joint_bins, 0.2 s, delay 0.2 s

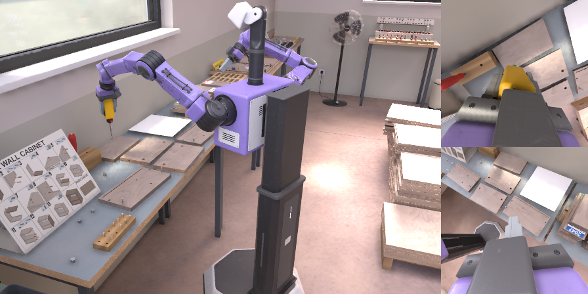R joints 142 84 65 113 -27 -89 -3, 459 -270 1176, 32 60 -73, 88 -47 0, 0. L joints 133 19 15 64 -3 -67 6, 671 301 1047, 25 -8 -96, -27 -96 1, 46. Torso joints 740. Base. Camera -860 1262 1663, 59 -69 -42, -75 -66 1

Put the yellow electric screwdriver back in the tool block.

128 128 128 128 128 128 128 0 118 129 115 108 136 120 156 99 128 128 128 128
